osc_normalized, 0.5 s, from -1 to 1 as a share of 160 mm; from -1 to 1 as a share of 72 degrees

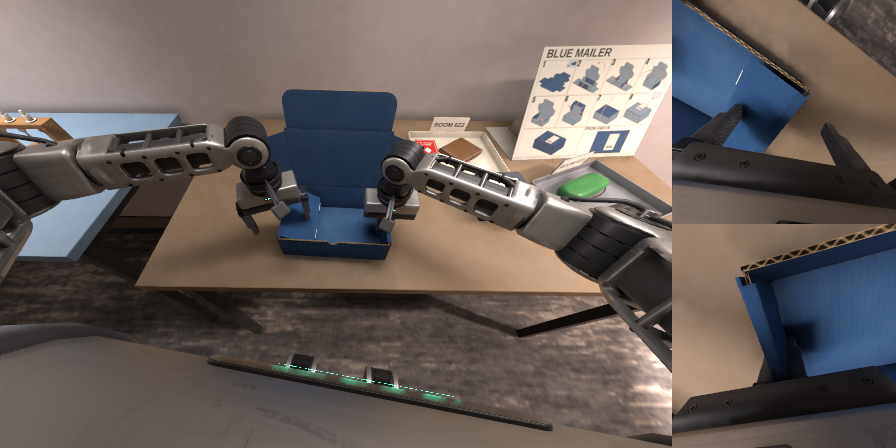R 441 -55 818, 1 0 -100, -9 100 0, 9. L 389 181 869, 2 -4 -100, -44 90 -5, 110. Base. Head 9 55. Camera 111 11 1286, 57 9 -82, 16 -99 0

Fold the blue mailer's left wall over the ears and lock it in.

[0.000, 0.000, 0.000, 0.000, 0.000, 0.000, 0.89, 0.164, 0.016, -0.137, 0.027, 0.007, -0.252, -1.00, 0.000, 0.000, 0.000, 0.000, 0.000]
